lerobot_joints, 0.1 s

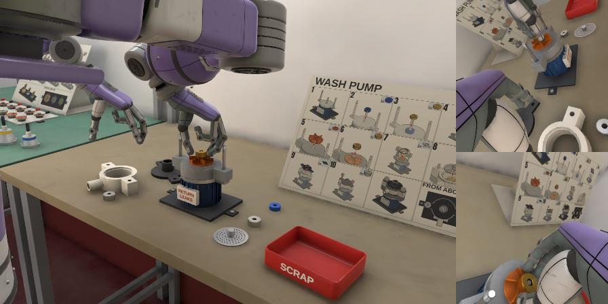R joints 91 8 -99 90 51 -105 130, 469 2 129, 0 0 -100, 67 -74 0, 28, tips 15 25 124, 24 68 125, 7 69 125, -10 40 66. L joints 101 69 -112 110 94 -32 -21, 419 222 122, 0 1 -100, -58 82 0, 96, tips 15 10 123, 23 -104 125, 6 -104 125, -10 -40 66. Torso joints 520. Base. Camera -167 -525 416, 77 55 -33, 59 -81 3
{"right_j1.pos": 90.8, "right_j2.pos": 8.3, "right_j3.pos": -98.5, "right_j4.pos": 90.0, "right_j5.pos": 51.0, "right_j6.pos": -104.6, "right_j7.pos": 130.1, "right_grip.pos": 30, "right_thumb_x.pos": 15.4, "right_thumb_y.pos": 25.1, "right_thumb_z.pos": 124.2, "right_index_x.pos": 24.1, "right_index_y.pos": 68.3, "right_index_z.pos": 125.0, "right_middle_x.pos": 6.7, "right_middle_y.pos": 68.5, "right_middle_z.pos": 125.2, "right_ring_x.pos": -9.8, "right_ring_y.pos": 40.4, "right_ring_z.pos": 65.9, "left_j1.pos": 100.6, "left_j2.pos": 69.1, "left_j3.pos": -112.4, "left_j4.pos": 110.2, "left_j5.pos": 93.9, "left_j6.pos": -32.5, "left_j7.pos": -20.7, "left_grip.pos": 100, "left_thumb_x.pos": 15.0, "left_thumb_y.pos": 10.0, "left_thumb_z.pos": 123.5, "left_index_x.pos": 23.2, "left_index_y.pos": -103.8, "left_index_z.pos": 125.0, "left_middle_x.pos": 5.9, "left_middle_y.pos": -103.9, "left_middle_z.pos": 124.9, "left_ring_x.pos": -9.9, "left_ring_y.pos": -40.5, "left_ring_z.pos": 66.2, "t1.pos": 520.5, "forward.pos": 0.0, "left.pos": 0.0, "turn_left.pos": 0.0}

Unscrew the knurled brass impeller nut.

{"right_j1.pos": 90.8, "right_j2.pos": 8.3, "right_j3.pos": -98.6, "right_j4.pos": 90.0, "right_j5.pos": 51.0, "right_j6.pos": -104.5, "right_j7.pos": 130.0, "right_grip.pos": 22, "right_thumb_x.pos": 15.4, "right_thumb_y.pos": 29.1, "right_thumb_z.pos": 124.2, "right_index_x.pos": 24.1, "right_index_y.pos": 64.3, "right_index_z.pos": 125.0, "right_middle_x.pos": 6.7, "right_middle_y.pos": 63.6, "right_middle_z.pos": 125.2, "right_ring_x.pos": -9.8, "right_ring_y.pos": 40.4, "right_ring_z.pos": 66.0, "left_j1.pos": 100.5, "left_j2.pos": 69.1, "left_j3.pos": -112.4, "left_j4.pos": 110.1, "left_j5.pos": 93.9, "left_j6.pos": -32.5, "left_j7.pos": -20.7, "left_grip.pos": 100, "left_thumb_x.pos": 15.0, "left_thumb_y.pos": 10.1, "left_thumb_z.pos": 123.5, "left_index_x.pos": 23.2, "left_index_y.pos": -104.0, "left_index_z.pos": 125.1, "left_middle_x.pos": 5.8, "left_middle_y.pos": -104.0, "left_middle_z.pos": 124.9, "left_ring_x.pos": -9.9, "left_ring_y.pos": -40.5, "left_ring_z.pos": 66.3, "t1.pos": 520.4, "forward.pos": 0.0, "left.pos": 0.0, "turn_left.pos": 0.0}
